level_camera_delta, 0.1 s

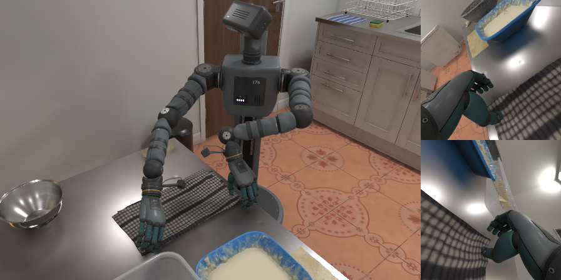R -188 804 669, -31 86 -40, 43 -25 -87, 37, tips 15 21 125, 21 73 125, 4 73 125, -12 73 122, -28 75 109. L 90 805 862, -5 100 -4, -56 1 83, 60, tips 15 -9 124, 21 -84 126, 4 -84 126, -13 -84 122, -27 -87 109. Camera 832, 0 55 84, 100 1 0

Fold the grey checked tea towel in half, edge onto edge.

R506475504501499499501t500500500i500500501m500500500r500500500l500500500 L501475498499503500500t500500500i499501500m500499500r500500500l500500500
